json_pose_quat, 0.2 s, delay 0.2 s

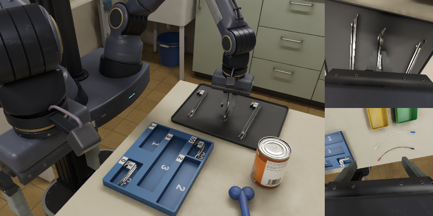R 485 -443 1070, 0 0 -100, 0 -100 0, 110. L 507 133 868, 0 0 -100, -98 -20 -1, 10. Camera 765 -590 1419, -46 66 -59, 82 57 -1
{"right": {"position": [0.485, -0.443, 1.070], "rotation": [0.000, -1.000, 0.000, 0.001], "gripper": 0.110}, "left": {"position": [0.507, 0.133, 0.868], "rotation": [0.003, -0.776, 0.631, 0.000], "gripper": 0.010}}

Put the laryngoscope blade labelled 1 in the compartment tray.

{"right": {"position": [0.485, -0.444, 1.070], "rotation": [0.000, -1.000, 0.000, 0.000]}, "left": {"position": [0.461, 0.059, 0.884], "rotation": [-0.001, -0.766, 0.643, 0.001], "gripper": 0.007}}
